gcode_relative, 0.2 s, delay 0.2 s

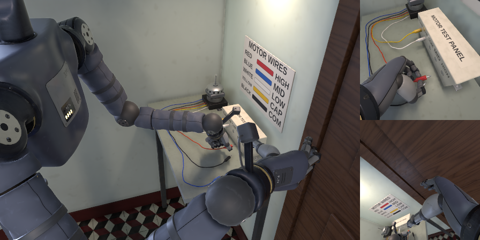R 592 -121 444, 9 96 -26, 100 -10 -1, 96, tips 15 -12 123, 21 106 124, 4 106 125, -13 107 122, -28 104 102. L 562 321 39, 50 -8 -86, 32 -91 27, 1, tips 17 -34 106, 19 -56 108, 7 -44 65, -9 -41 58, -21 -40 53. Camera 413 -597 841, -4 81 -58, 100 3 -2

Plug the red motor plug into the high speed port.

T2 G91 G1 X4.0 Y1.3 Z-0.9 A0.0 B0.0 C0.0 S0.0
